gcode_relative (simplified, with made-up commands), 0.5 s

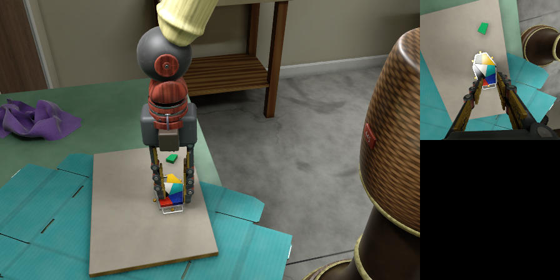R 603 135 52, 0 1 -100, -100 -8 0, 36. Camera 516 671 584, 3 -79 -61, -100 -4 0

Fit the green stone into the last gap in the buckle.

G91 G1 X13.1 Y-83.6 Z12.5 A-0.1 B-0.2 C-15.0 S33.0
